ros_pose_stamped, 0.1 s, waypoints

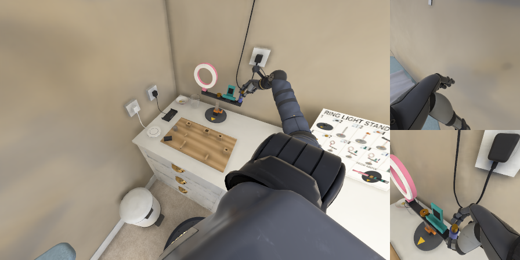R 424 -719 244, 39 30 -87, 60 -80 -1, 35, tips 15 22 124, 23 71 125, 6 72 125, -10 41 61, -22 40 57. L 428 500 429, 76 -21 -61, -26 -96 0, 96, tips 15 12 123, 21 -106 124, 4 -106 125, -13 -107 122, -28 -104 102. Base. Head -42 49. Camera 108 -52 703, 48 -43 -76, -67 -74 0
right_pose: {position: {x: 0.4240, y: -0.7193, z: 0.2437}, orientation: {x: -0.918, y: -0.304, z: -0.240, w: 0.086}}
right_gripper: {position: 0.0349}
right_thumb: {thumb_x: 0.0152, thumb_y: 0.0216, thumb_z: 0.1244}
right_index: {index_x: 0.0234, index_y: 0.0714, index_z: 0.1254}
right_middle: {middle_x: 0.0065, middle_y: 0.0718, middle_z: 0.1253}
right_ring: {ring_x: -0.0102, ring_y: 0.0412, ring_z: 0.0614}
right_little: {little_x: -0.0217, little_y: 0.0398, little_z: 0.0569}
left_pose: {position: {x: 0.4276, y: 0.5004, z: 0.4290}, orientation: {x: 0.891, y: -0.119, z: 0.435, w: 0.058}}
left_gripper: {position: 0.0960}
left_thumb: {thumb_x: 0.0150, thumb_y: 0.0120, thumb_z: 0.1231}
left_index: {index_x: 0.0211, index_y: -0.1057, index_z: 0.1242}
left_middle: {middle_x: 0.0040, middle_y: -0.1062, middle_z: 0.1253}
left_ring: {ring_x: -0.0125, ring_y: -0.1069, ring_z: 0.1215}
left_little: {little_x: -0.0282, little_y: -0.1044, little_z: 0.1022}
base: {forward: 0.0000, left: 0.0000, turn_left: 0.000}
head: {pan: -0.732, tilt: 0.863}

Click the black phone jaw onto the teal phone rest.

right_pose: {position: {x: 0.4240, y: -0.7193, z: 0.2735}, orientation: {x: -0.917, y: -0.307, z: -0.240, w: 0.086}}
right_gripper: {position: 0.0398}
right_thumb: {thumb_x: 0.0152, thumb_y: 0.0196, thumb_z: 0.1244}
right_index: {index_x: 0.0234, index_y: 0.0744, index_z: 0.1253}
right_middle: {middle_x: 0.0065, middle_y: 0.0748, middle_z: 0.1253}
right_ring: {ring_x: -0.0102, ring_y: 0.0410, ring_z: 0.0643}
right_little: {little_x: -0.0210, little_y: 0.0393, little_z: 0.0575}
left_pose: {position: {x: 0.4284, y: 0.5005, z: 0.4288}, orientation: {x: 0.891, y: -0.120, z: 0.434, w: 0.056}}
left_thumb: {thumb_x: 0.0150, thumb_y: 0.0119, thumb_z: 0.1231}
base: {forward: -0.0001, left: 0.0000, turn_left: 0.000}
head: {pan: -0.728, tilt: 0.861}
